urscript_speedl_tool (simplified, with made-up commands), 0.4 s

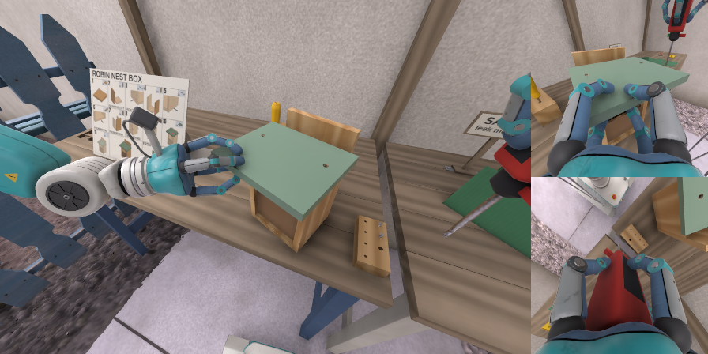R 238 73 123, -2 100 -1, 37 1 93, 34, tips 0 -25 122, 22 0 122, 0 23 122, -25 0 122. L -46 179 234, 97 2 26, 20 -70 -69, 17, tips 0 18 121, 19 0 122, 0 -13 122, -13 0 122. Base. Head 12 42. Camera 1244, 0 67 74, 100 0 0

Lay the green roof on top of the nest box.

right: speedl(in_tool([0.000, 0.000, 0.000, 0.00, 0.00, 0.00]), a=5)
right: rq_move(216)
right: set_thumb([0.000, 0.000, 0.000])
right: set_index([0.000, 0.000, 0.000])
right: set_middle([0.000, 0.000, 0.000])
right: set_ring([0.000, 0.000, 0.000])
left: speedl(in_tool([-0.001, -0.007, 0.007, 0.00, 0.00, 0.00]), a=5)
left: rq_move(251)
left: set_thumb([0.000, 0.000, 0.000])
left: set_index([0.000, 0.000, -0.003])
left: set_middle([0.000, 0.000, 0.000])
left: set_ring([0.000, 0.000, 0.000])
set_base([0.000, 0.000, 0.000])
set_head([0.00, 0.00])
